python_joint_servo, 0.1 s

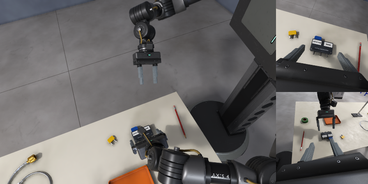R joints 62 18 -50 89 -69 -6 -141, 571 36 197, 10 80 -60, 95 10 29, 52. L joints 63 38 -65 68 -64 12 -145, 628 227 66, 15 -65 -74, -97 -22 0, 110. Torso joints 797. Camera 657 482 787, -5 -56 -83, -98 17 -6
right.servo_j([1.074, 0.312, -0.872, 1.560, -1.200, -0.103, -2.455])
right.gripper.move(0.052)
left.servo_j([1.101, 0.669, -1.131, 1.188, -1.120, 0.211, -2.522])
left.gripper.move(0.110)
torso.move(0.797)

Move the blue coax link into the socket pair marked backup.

right.servo_j([1.074, 0.312, -0.872, 1.559, -1.200, -0.102, -2.455])
left.servo_j([1.149, 0.731, -1.108, 1.255, -1.184, 0.235, -2.480])
